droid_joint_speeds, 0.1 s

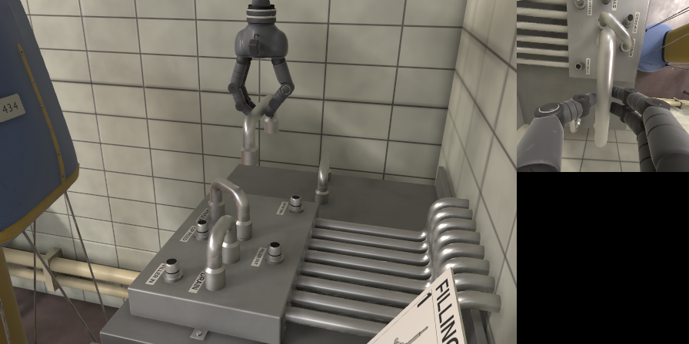R joints 132 10 -111 110 -63 34 20, 624 113 281, 0 1 -100, -99 17 0, 18, tips 0 -20 175, 15 20 178, -15 20 178. Torso joints 641. Camera 696 -840 550, -7 91 -40, 100 8 0

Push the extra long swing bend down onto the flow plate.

[0.05, 0.33, -0.19, 0.15, -0.01, -0.05, -0.27, 0.98, 0.000, 0.002, 0.010, 0.000, -0.010, -0.009, 0.000, -0.009, -0.007, -0.016]
